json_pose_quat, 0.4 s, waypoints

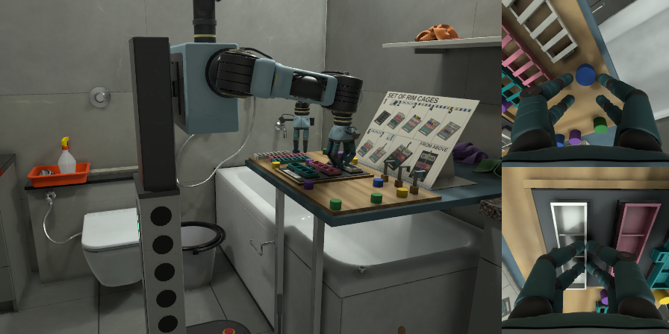R 511 5 43, -1 0 -100, -100 -2 1, 0, tips 19 -7 130, 19 8 130, -19 7 131, -19 -7 131. L 501 282 44, 0 0 -100, 49 87 0, 33, tips 19 24 131, 19 -25 131, -19 -25 131, -19 25 131. Base. Camera -218 -1133 380, 32 91 -26, 94 -34 0
{"right": {"position": [0.511, 0.005, 0.043], "rotation": [0.003, 0.713, -0.701, -0.006], "gripper": 0.000, "thumb": [0.019, -0.007, 0.130], "index": [0.019, 0.008, 0.130], "middle": [-0.019, 0.007, 0.131], "ring": [-0.019, -0.007, 0.131]}, "left": {"position": [0.501, 0.282, 0.044], "rotation": [0.002, -0.256, -0.967, 0.002], "gripper": 0.033, "thumb": [0.019, 0.024, 0.131], "index": [0.019, -0.025, 0.131], "middle": [-0.019, -0.025, 0.131], "ring": [-0.019, 0.025, 0.131]}, "base": [0.000, 0.000, 0.000]}

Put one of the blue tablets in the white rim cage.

{"right": {"position": [0.510, 0.004, 0.047], "gripper": 0.018, "thumb": [0.019, -0.017, 0.130], "index": [0.019, 0.018, 0.131], "middle": [-0.019, 0.019, 0.131], "ring": [-0.019, -0.019, 0.131]}, "left": {"position": [0.502, 0.278, 0.039], "rotation": [0.002, -0.264, -0.965, -0.002], "gripper": 0.010, "thumb": [0.019, 0.012, 0.127], "index": [0.019, -0.007, 0.126], "middle": [-0.019, -0.007, 0.126], "ring": [-0.019, 0.007, 0.126]}}
